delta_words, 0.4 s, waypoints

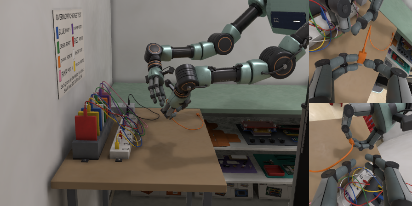R 24 361 1308, 12 69 -71, -44 -60 -66, 19, tips 0 -19 145, 12 18 147, -12 18 146. L 83 400 1278, -11 73 67, 81 -32 48, 10, tips 0 15 129, 12 -12 130, -12 -12 130. Base. Camera 1398, 0 27 96, 100 -1 0

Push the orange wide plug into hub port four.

R left 1 up 1 near 3 tipaway 0 open 1t500500500i500500500m500500500 L left 6 up 4 away 9 tipaway 3 ccw 1 close 10t500493496i500507497m500504497 B500500500
